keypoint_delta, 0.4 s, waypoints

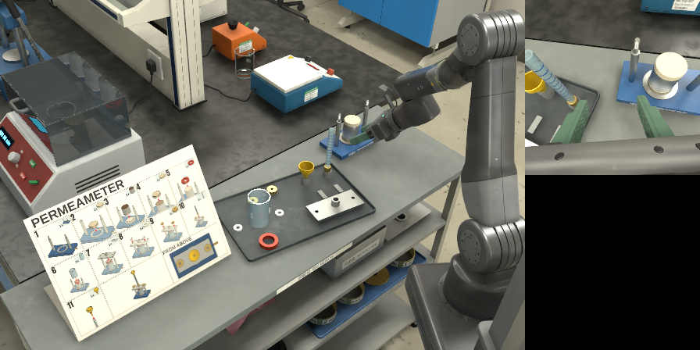R 293 1013 1367, -58 70 42, 59 0 81, 59. Base. Camera 1140, 1 65 76, 100 -1 0

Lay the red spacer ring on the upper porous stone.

R424508343508512509539512512 B500500500
